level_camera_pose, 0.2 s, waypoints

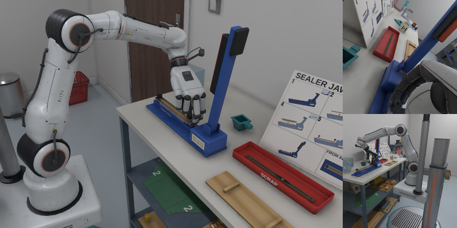R 85 593 963, 0 100 0, 39 0 -92, 15, tips 21 48 176, 34 84 178, 9 85 178, -15 60 79, -31 60 72. Base. Camera 670, 1 52 86, 100 -1 0
R521648491500600500539500408015t500500500i500500500m500500500r500500500l500500500 B500500500

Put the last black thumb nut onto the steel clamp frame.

R521648491500600500541500409001t500503499i500498499m500498499l501500500
